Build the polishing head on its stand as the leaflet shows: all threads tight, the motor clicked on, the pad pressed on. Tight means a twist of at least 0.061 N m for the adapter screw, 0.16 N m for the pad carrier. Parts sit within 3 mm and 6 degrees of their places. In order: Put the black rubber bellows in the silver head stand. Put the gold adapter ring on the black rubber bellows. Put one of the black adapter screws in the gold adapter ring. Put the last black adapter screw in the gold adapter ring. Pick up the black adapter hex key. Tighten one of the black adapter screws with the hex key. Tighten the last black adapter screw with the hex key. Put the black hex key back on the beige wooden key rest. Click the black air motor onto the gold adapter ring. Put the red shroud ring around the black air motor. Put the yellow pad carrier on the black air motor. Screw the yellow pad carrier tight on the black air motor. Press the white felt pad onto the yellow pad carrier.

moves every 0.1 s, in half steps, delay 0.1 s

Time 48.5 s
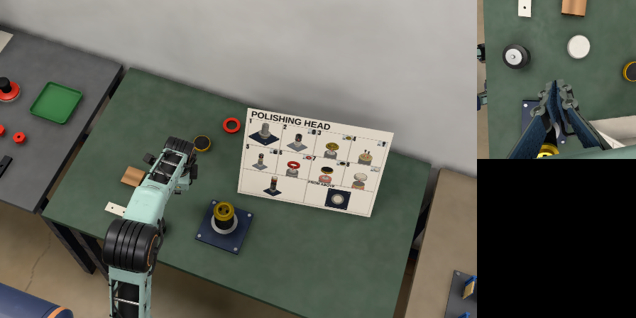C562 R454868425492599511500489599004e445756341

R566472467494490464500
R568472466493490462500
R565474466496490463500
R562480468496490463500
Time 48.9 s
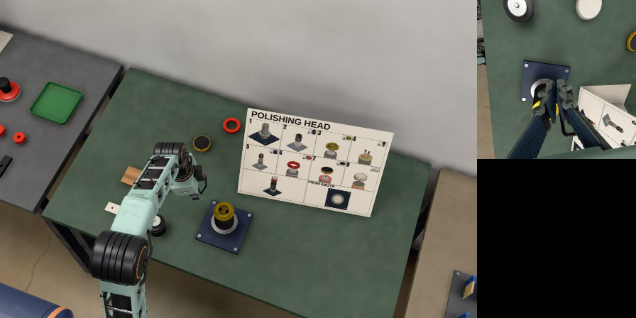C562 R469862418519598509490493599004e442753334

R553490473495490465500
R539508482496492473500
R522518490497494480500
R509514495
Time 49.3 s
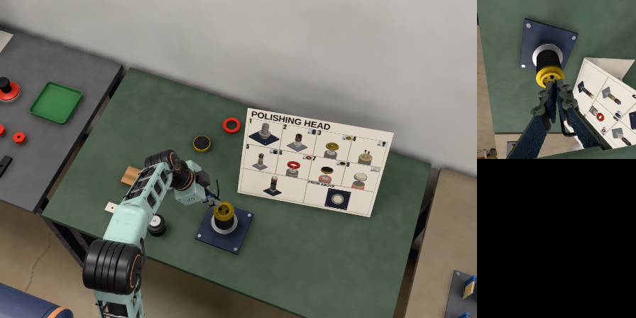C562 R481860412541591509482499598004e439752330

R502506499500500497500
hold
hold
R499506498
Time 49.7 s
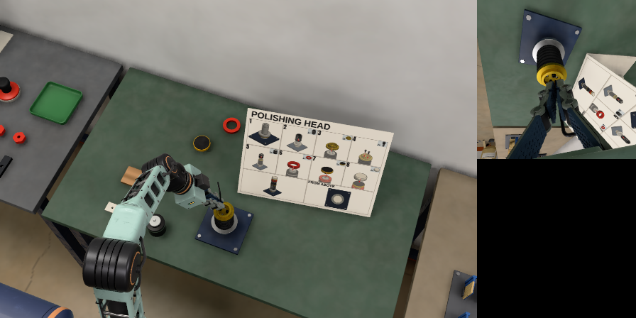C562 R482862411546589509481500598004e439753331

R499510498500502500500
R499512498
R499508498
R500506500
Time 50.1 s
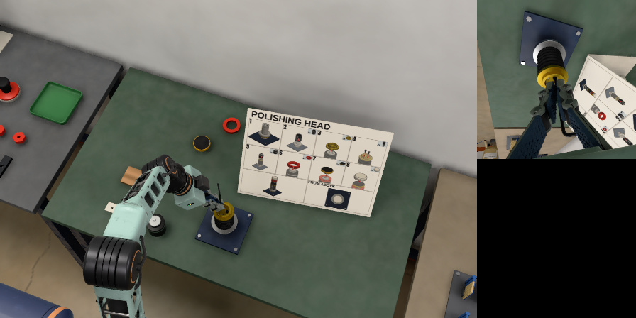C562 R482864411546589508482500598004e439753332

R498506501
R500508500
R500508500
hold
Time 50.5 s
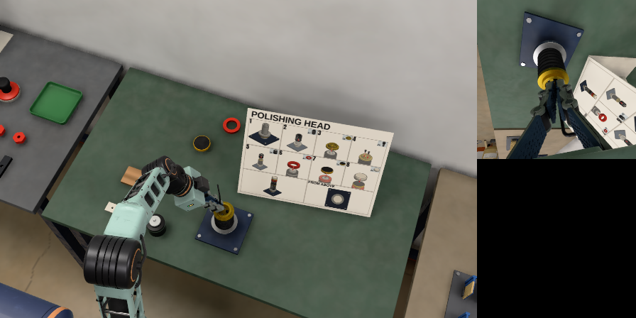C562 R481865411546589509481500598004e439753333

hold
R500504500500500500514
hold
R500502500
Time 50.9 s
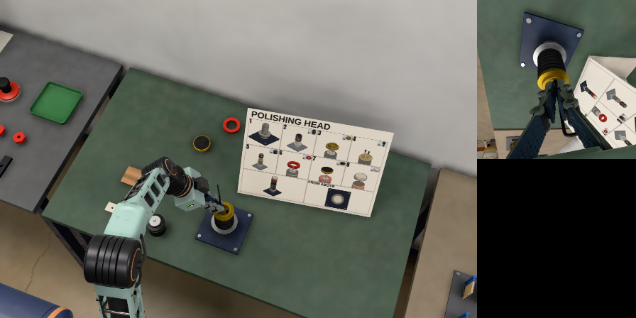C562 R481866411546588509482500598010e439753333

hold
hold
hold
R488476497
R473448496
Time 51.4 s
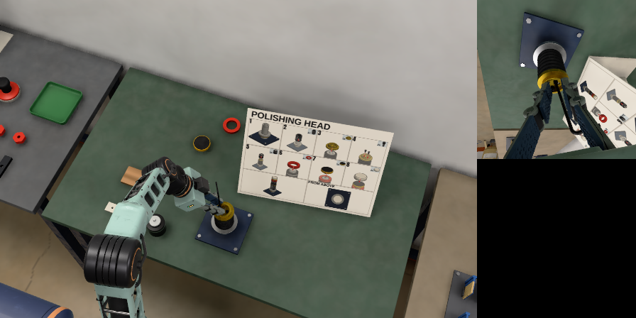C562 R481866411546588509481500598020e439753333

R462426494
R459418494500502500500
R469430494501512504500
R482448497503524507508
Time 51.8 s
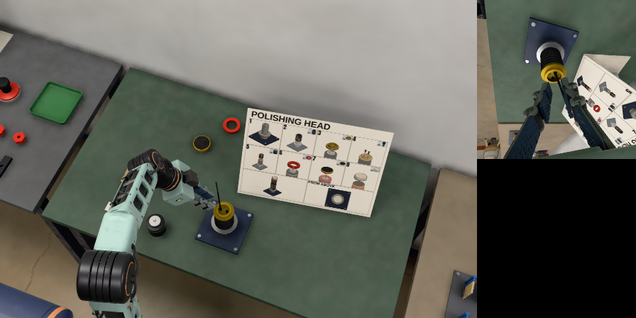C562 R474851410546588509482500598020e437751324

R497472500505532509500
R506486501506534511500
R510494500508534509500
R510496500508536509500
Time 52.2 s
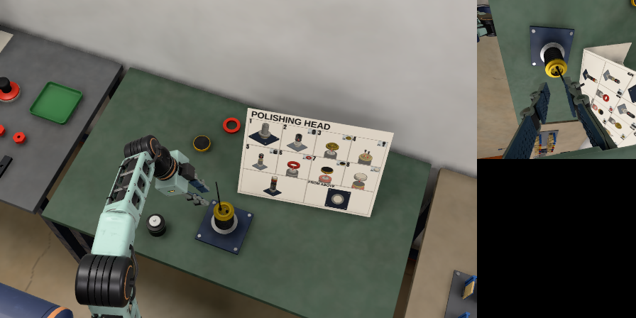C562 R472843409541591503503495600028e437751324

R511496501506536511500
R511498501506534511500
R511498501508534509500
R511498501508534509500
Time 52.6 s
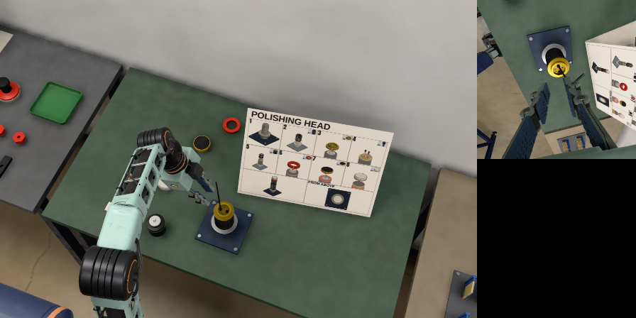C562 R475842409534594497531492595028e439752327

R511498501508534509500
R511498501508534509500
R510498502506534511500
R510498502506534511500
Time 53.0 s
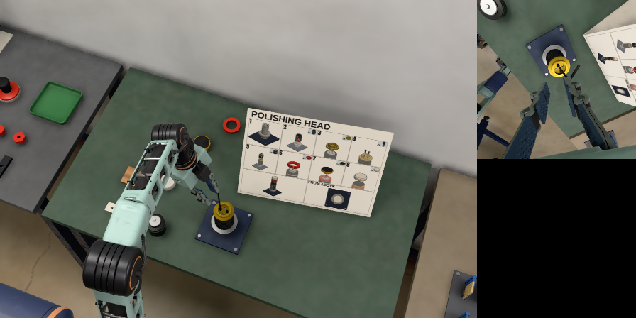C562 R477842410526597495555490583028e440752330

R512498503508534509500
R511498501508534509500
R511498501508534509500
R512498503508534509500
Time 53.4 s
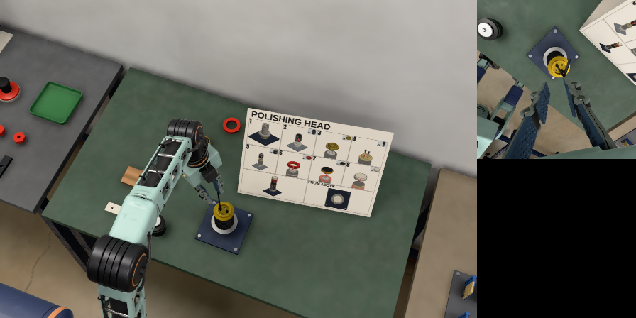C562 R479841410516598494576491565028e442753333

R511498501506534511500
R510500502506534511500
R510498502508534509500
R511496501508532509500
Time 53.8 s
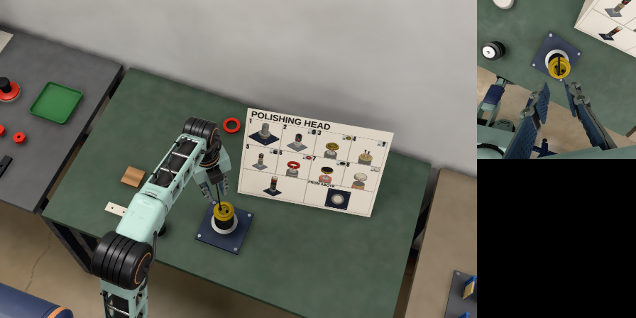C562 R482841411507600496591495542028e444754334

R508498501506528508500
R507500502505522506500
R503500500504512505500
R502500499501504502500
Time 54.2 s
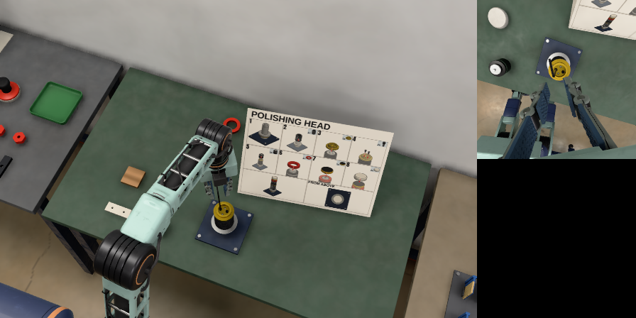C562 R484840411500600500598500521028e445754334

R500500500
hold
R498500501497500500500
R496504508492500496500
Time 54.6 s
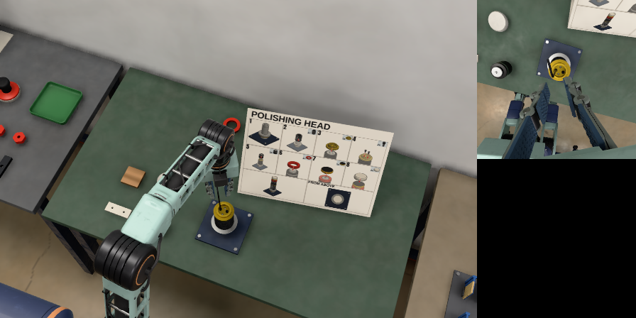C562 R484840411500600500598500519028e445754334

R494510515488500494492
R493514516485502494500
R493516513487502493500
R498522507491500495500e508508519
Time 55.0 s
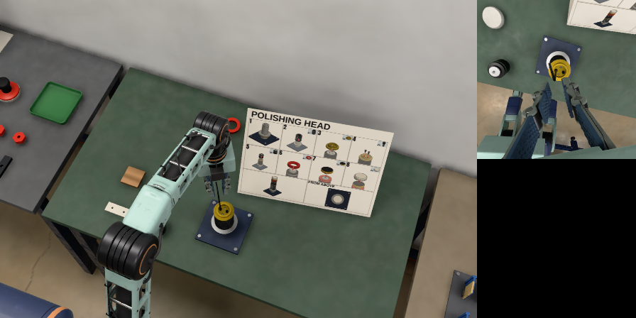C562 R483842414503600492598499519020e445756340

R500526500
R502526496
R500524497
R502514499
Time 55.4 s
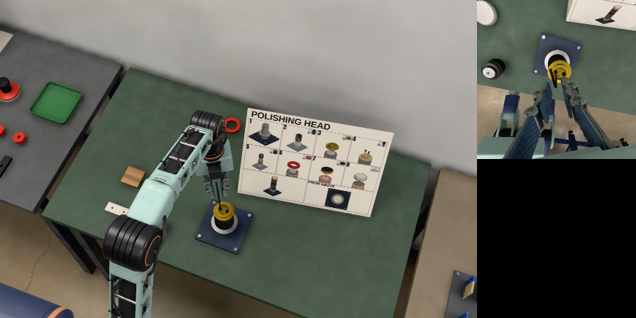C562 R482848414505599487598497519020e447757344

hold
R500500500
hold
R500500500500500500480
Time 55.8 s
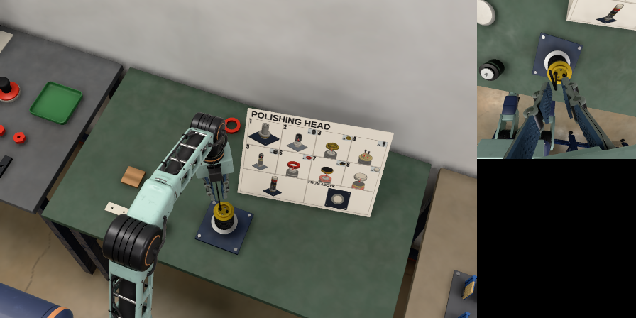C562 R482849414505599488598497519020e447757344

hold
hold
hold
hold
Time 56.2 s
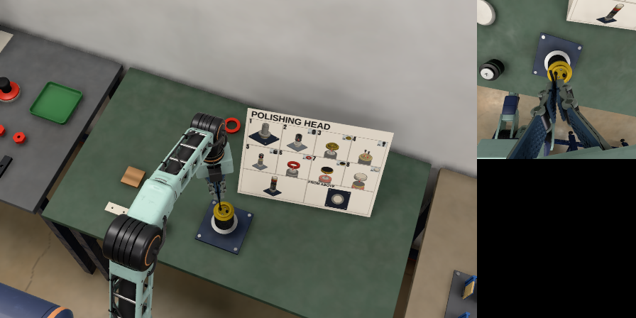C562 R482849414505599488598497519003e447757344

hold
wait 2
R502500499504500502500
R503500495508500504500
R505500491512500506500
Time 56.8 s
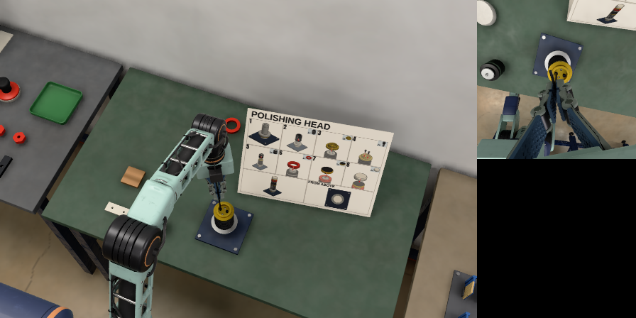C562 R483849414504599489598498519003e447757343

R505502491512500506500
R507502492511500504500
R503502495507508502500
R503502497503540500500
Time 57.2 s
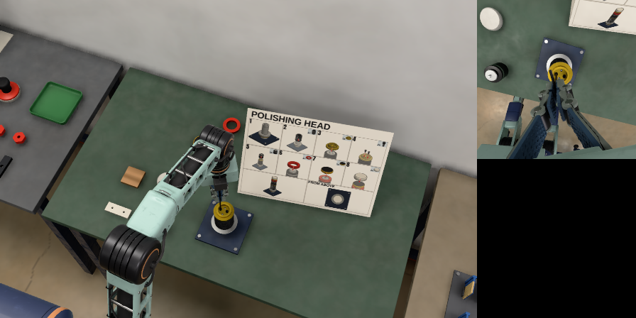C562 R484849412499600499598501518003e447755337

R502500499500566500500
R500490500500540500500
R500478500499496498500
R500470500500472500500
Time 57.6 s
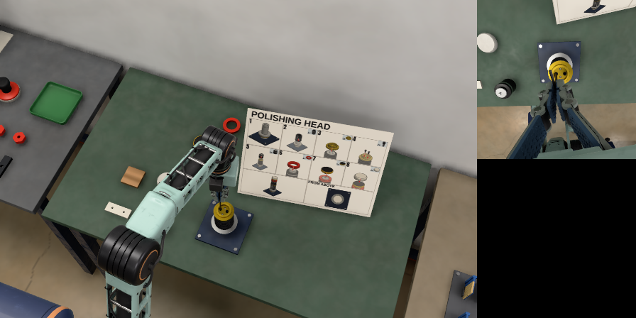C562 R484848412499600499599501489003e446754337

R500474500500458500500
R501486502500434500500
R500494500500410500500
R500500500498400501500
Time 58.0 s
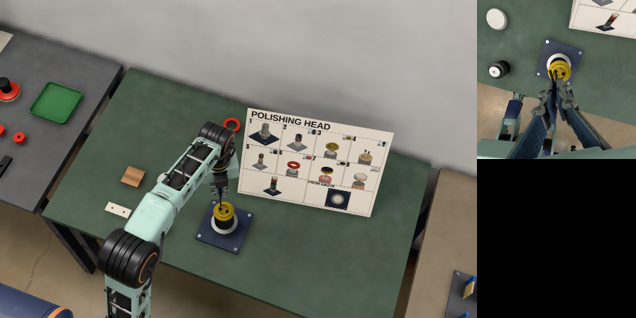C562 R484843412499600499595501530003e446754335

R500500500500400500500
R501500502501400502500
R502500499501398502500
R500500500500398500500
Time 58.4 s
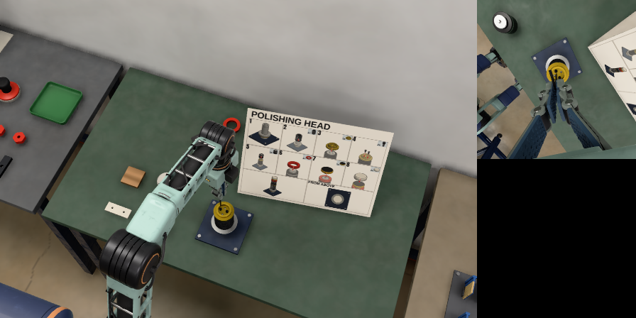C562 R484843412499600499555501583003e447754335

R500500500500398500500
R498500501500398500500
R501500502500398500500
R500500500500398500500
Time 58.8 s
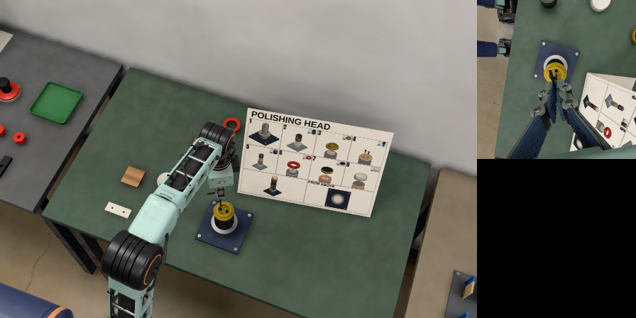C562 R484843412499600500471500596003e448754334

R500500500498398501500
R500500500500398500500
R498500501500396500500
R500498500500400500500
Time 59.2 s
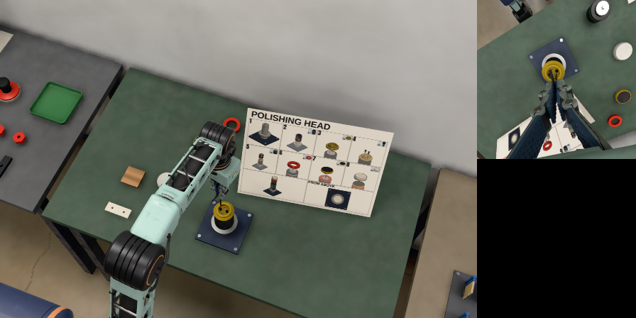C562 R484843412499600500412500547003e449754334

R500500500500398500500
R500500500500398500500
R500500500500400500500
R500500500498400501500
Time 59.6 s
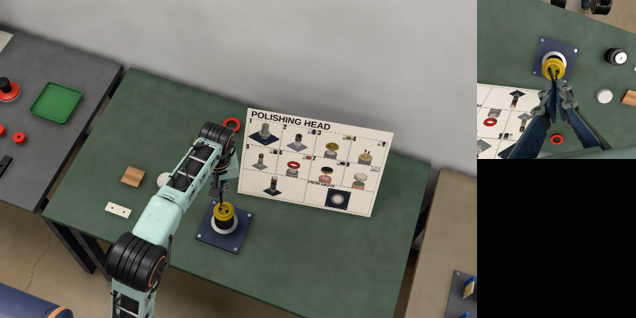C562 R484843412499600500404499472003e450754333

R500500500498396501500
R500498500501396502500
R499498498501398502500
R499500498500398500500
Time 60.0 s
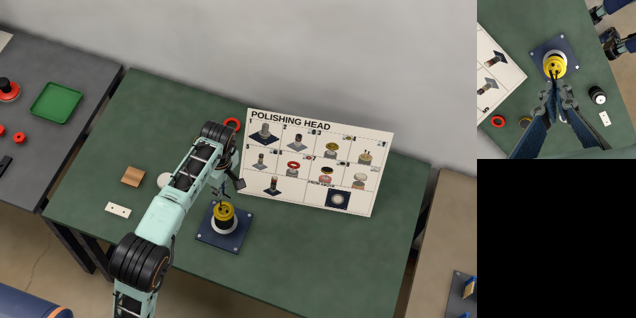C562 R484843412499600499452499412003e451754333

R498500501500396500500e511500494
R500500500500398500500
R502500499501406502500
R498500501501442502500
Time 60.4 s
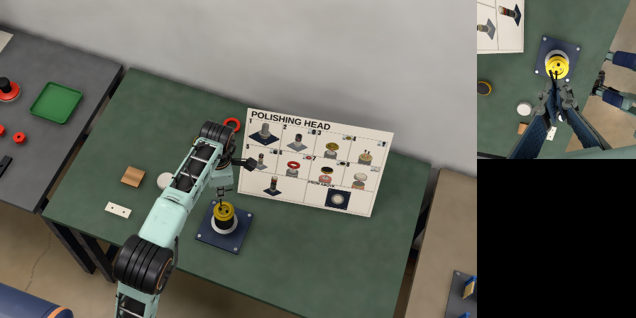C562 R484843412499600499527499404003e453754332

R500500500500478500500
hold
hold
R499512498500498500500
